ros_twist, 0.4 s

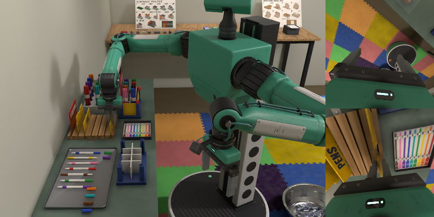R 521 -228 66, 0 -1 -100, -92 40 0, 16. L 436 516 250, 0 0 -100, 0 -100 0, 110. Base. Camera 880 1067 850, -39 -79 -48, -90 44 0

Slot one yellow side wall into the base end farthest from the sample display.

right_twist: {linear: {x: 0.000, y: 0.000, z: 0.014}, angular: {x: 0.00, y: 0.00, z: 0.00}}
right_gripper: {position: 0.000}
left_twist: {linear: {x: 0.000, y: 0.000, z: 0.000}, angular: {x: 0.00, y: 0.00, z: 0.00}}
left_gripper: {position: 0.110}
cmd_vel: {linear: {x: 0.000, y: 0.000}, angular: {z: 0.000}}
